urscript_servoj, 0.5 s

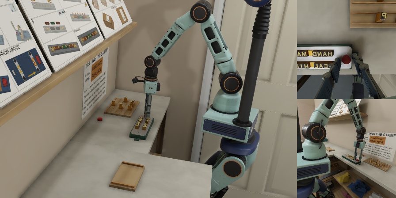R joints -19 25 -13 124 10 32 151, 421 52 872, 0 0 -100, 47 -88 0, 37. Torso joints 345. Base. Camera -293 1864 1665, 34 -87 -35, -91 -40 10
servoj([-0.3285, 0.4446, -0.2240, 2.1560, 0.1795, 0.5596, 2.6279])
rq_move(187)
set_torso([0.345])
set_base([0.000, 0.000, 0.0000])

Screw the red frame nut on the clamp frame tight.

servoj([-0.1391, 0.4401, -0.0108, 2.1475, 0.0098, 0.5619, 1.8642])
